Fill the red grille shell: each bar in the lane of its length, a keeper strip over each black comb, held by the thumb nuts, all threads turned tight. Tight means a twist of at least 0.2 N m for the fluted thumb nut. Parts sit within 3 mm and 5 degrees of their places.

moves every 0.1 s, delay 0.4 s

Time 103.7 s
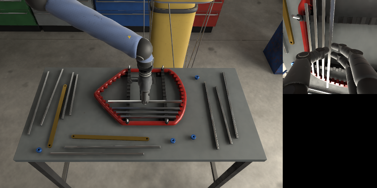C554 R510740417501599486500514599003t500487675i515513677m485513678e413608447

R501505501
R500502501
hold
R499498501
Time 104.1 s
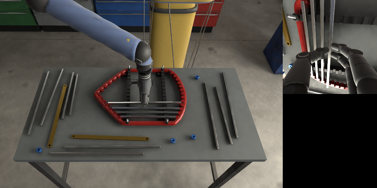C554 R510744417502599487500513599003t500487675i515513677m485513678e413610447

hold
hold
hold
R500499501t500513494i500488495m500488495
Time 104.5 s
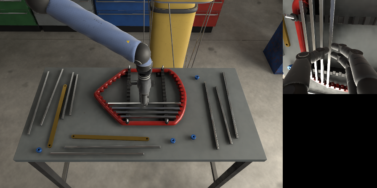C554 R510745417502599487500513599003t500487675i515513677m485513678e413612448

Rt500499500i500499500m500499500
Rt500499500i500501500m500501500
Rt500499500i500502500m500502500
hold
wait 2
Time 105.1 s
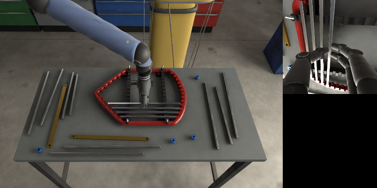C554 R509746417502599487500513599005t500485676i515513678m485513678e413612448

hold
hold
hold
R502497502
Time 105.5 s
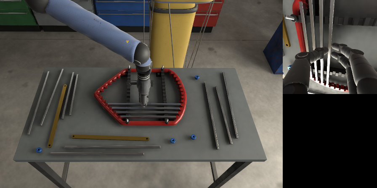C554 R509745417502599487500513599008t500484676i515515678m485515678e412612448

R502496502t500499499
R501493502
R501490501t500499500i500501500m500502500
R507487500500498500500t500499501
R517486499501493500500i500502500
R528488498501487501500t500499501e517494483
R536493497502483501500e524496478
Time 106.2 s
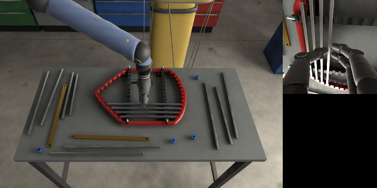C554 R509744417502599487500513599009t500484675i515515678m485515678e412611448

R540496496502481501500e531499476
R541498496502481501500e530500477
R541499497501481501500e531501478
R541499497501481501500e533502479
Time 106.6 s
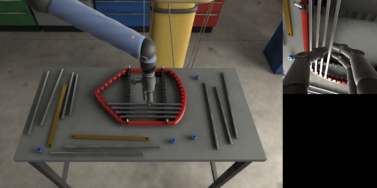C554 R517739417503599488487513598012t500482676i515517678m485517678e416609444

R541498496501480501500e536500479
R541498496501480501500
R542499496501481501500
R542498496501481501500
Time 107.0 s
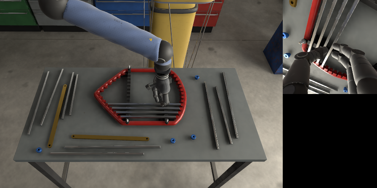C554 R534739415505600491460510591012t500482676i515517678m485517678e430608433

R541498496501481501500
R540498497501481501500
R541499496501481502500e541497485
R541499496501481502500e545494485
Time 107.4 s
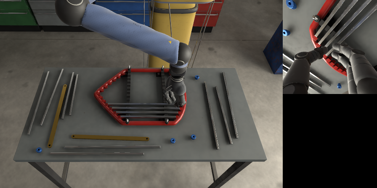C554 R551739413505600495436507576012t500482676i515517678m485517678e447608424

R542499496500481502500
R542499497500481501500
R541498497500481501500
R540498496500481502500
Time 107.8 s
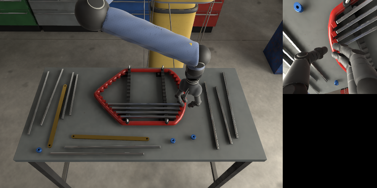C554 R568739411504600498417504555012t500482676i515517678m485517678e465608418

R540500497500481502500
R539503497500482501500
R531507498500485501500
R521512498499490501500
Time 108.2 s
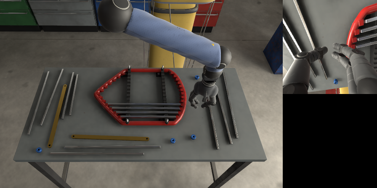C554 R585739409502600500405502530012t500482676i515517678m485517678e484606413

R511512500499495500500
R505506501
hold
hold
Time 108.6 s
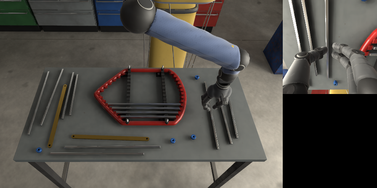C554 R599741407500600501400500506012t500482676i515517678m485517678e502605411

hold
hold
hold
hold
